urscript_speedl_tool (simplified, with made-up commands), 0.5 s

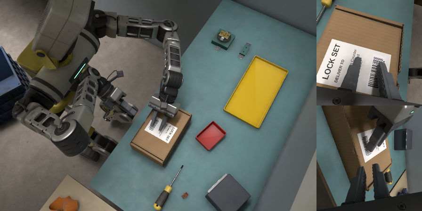R -135 951 396, 67 61 -41, 52 -79 -32, 13. L -38 1005 358, -32 74 -59, -87 1 48, 29. Base. Camera 1099, -3 91 41, 100 3 0

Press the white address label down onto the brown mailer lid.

right: speedl(in_tool([0.000, 0.000, -0.001, 0.00, 0.00, 0.00]), a=5)
right: rq_move(225)
left: speedl(in_tool([0.029, -0.009, -0.083, 0.00, 0.00, 0.00]), a=5)
left: rq_move(189)
set_base([0.000, 0.000, 0.000])
